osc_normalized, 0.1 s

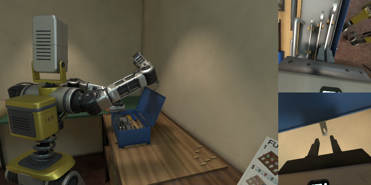R 528 -428 382, 36 -54 -76, 84 54 1, 36. L 391 -194 95, -20 -15 -97, -54 84 -1, 4. Base. Camera -571 -627 549, 94 27 -22, 28 -96 2

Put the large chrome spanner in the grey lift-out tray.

[0.000, 0.000, 0.000, 0.000, 0.000, 0.000, 0.35, 0.000, 0.000, -0.003, 0.000, 0.000, 0.000, 1.00, 0.000, 0.000, 0.000]
